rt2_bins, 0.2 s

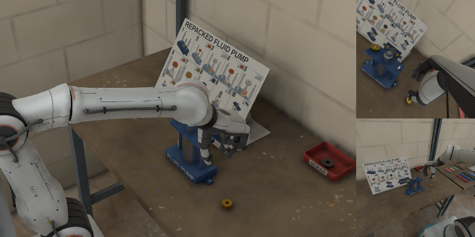R 506 0 151, 0 1 -100, 98 20 1, 42, tips 22 35 176, 34 98 178, 9 99 178, -14 57 94, -31 55 85. Base. Camera -153 -884 1104, 41 68 -60, 86 -52 0

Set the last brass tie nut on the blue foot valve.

0 128 105 100 128 128 132 176 128 128 128 128 128 128 128 128 128 128 128 128 128 128 128 128 128 128
